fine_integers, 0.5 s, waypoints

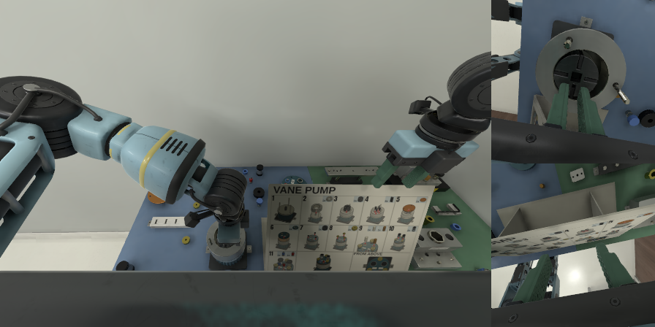R 333 -324 319, 0 0 -100, 1 -100 0, 59. L 292 36 131, 0 0 -100, 100 1 0, 13. Base. Head 0 46. Camera 94 0 622, 70 0 -72, 0 -100 0
33287,-32400,31923,-31403,-80,17,5934,29160,3604,13058,22095,22310,-76,1346,0,0,0,-1,8003

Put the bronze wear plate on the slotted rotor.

33284,-32386,31929,-31404,-79,16,5934,30093,4896,18657,22783,21551,-54,1346,-5,-16,-3,0,7998
